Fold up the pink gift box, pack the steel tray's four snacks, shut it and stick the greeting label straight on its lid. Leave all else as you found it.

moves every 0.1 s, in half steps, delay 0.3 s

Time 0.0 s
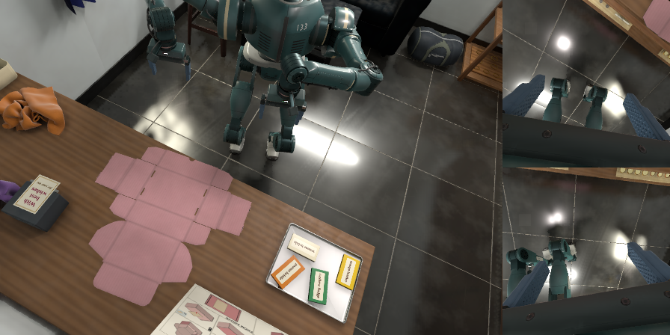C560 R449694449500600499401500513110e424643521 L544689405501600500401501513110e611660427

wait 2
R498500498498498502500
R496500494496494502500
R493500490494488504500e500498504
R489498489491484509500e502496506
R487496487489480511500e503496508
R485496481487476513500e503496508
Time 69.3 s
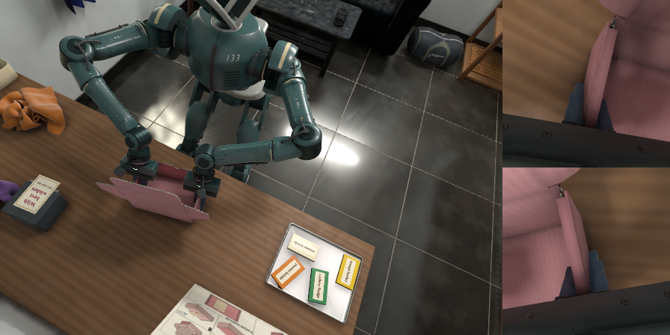C560 R428740355490592461403500526009e388661428 L481740344490592462403499523009e558669368

R502508504494500502521e500494502 L504506504488498501521
R502504500 L502502500
hold
R500508500
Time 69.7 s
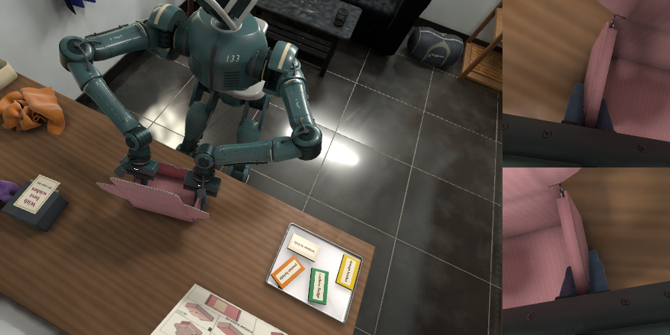C560 R428740356490592462403500526009e388661428 L481740345491592462403500523010e558669368

hold
hold
R498504502500500500500 L500506504498502500500
R501478512512502497500 L503480510510502497500
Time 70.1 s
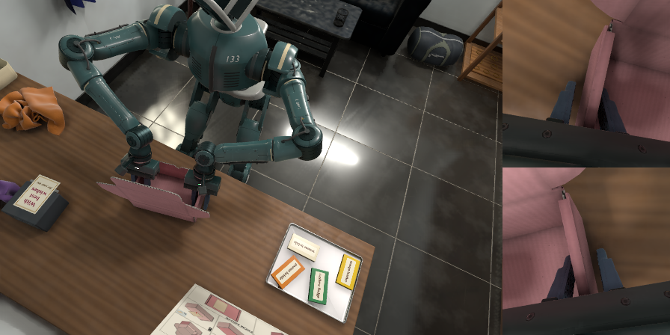C560 R429739356489591460403500526030e388660428 L481739344490591459403500522030e559669368

R503446518524502494504 L505448516524504494504
R505428520530500494500 L503426518531504492500
R504428522535500491500 L503426518535502491500
R503430520539500489500 L503428518537500491500
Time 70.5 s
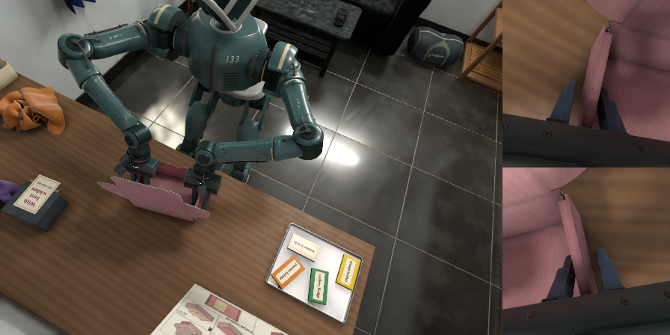C560 R429735357491594466404500527031e388659429 L482736346492593464403500524030e559668368

R505434516537500491500 L503434518537500491500
R505460510524500494500 L501460510524500494500
R502488504
L500502500
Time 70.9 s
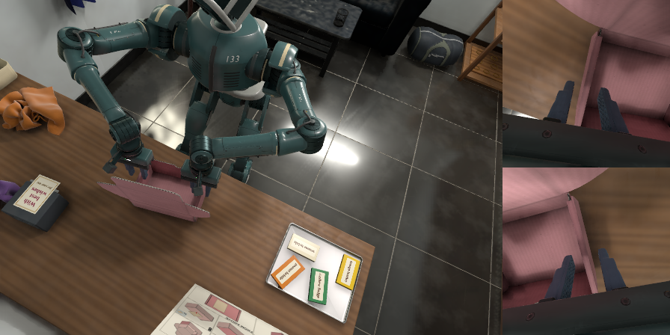C560 R430719362498600493404500526034e390653428 L483719350498600491403500525034e558661369

hold
L500502500
hold
R500502502 L500500502
R500500504
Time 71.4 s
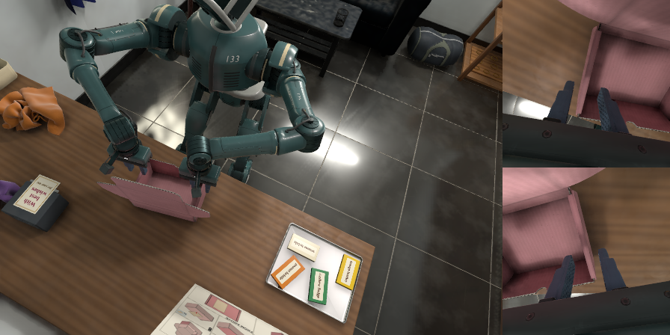C560 R430715363500600500403500526034e392652427 L483716351499600498403500525034e556660369

L500500502
hold
hold
R482498525500502500500 L525490486500474500500
R462494557 L550478474500446502500
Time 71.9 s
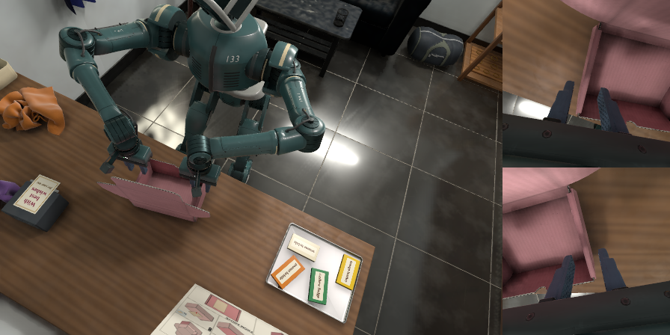C560 R430715363500600500403500526034e392652427 L483716351499600498403500525034e557660369

R444490582500504500500e439486575 L562478471500436502500e549486510
R435488595e435488591 L564488469502434502500e547488513
R435490593502504500500e441496595 L568496465502434502500
R440490587502504500500 L573498462500436500500
